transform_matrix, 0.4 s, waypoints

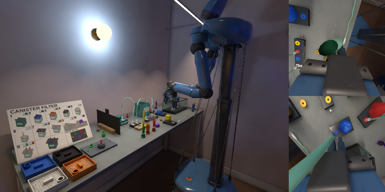R 476 21 952, 13 19 -97, 97 -23 8, 11. L 305 110 951, 2 -32 -95, -100 -5 -1, 11. Base. Camera -337 1368 1294, 63 -76 -17, -77 -64 3
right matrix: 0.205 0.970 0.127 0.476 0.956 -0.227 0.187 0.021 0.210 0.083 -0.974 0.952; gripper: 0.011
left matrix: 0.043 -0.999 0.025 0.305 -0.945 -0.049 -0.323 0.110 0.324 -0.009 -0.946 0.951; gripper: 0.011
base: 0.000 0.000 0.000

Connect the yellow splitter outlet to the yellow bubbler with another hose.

right matrix: 0.204 0.970 0.135 0.471 0.957 -0.226 0.182 0.025 0.207 0.092 -0.974 0.955; gripper: 0.000
left matrix: 0.041 -0.999 0.031 0.300 -0.944 -0.049 -0.327 0.113 0.328 -0.016 -0.945 0.953; gripper: 0.000
base: -0.042 0.026 0.004
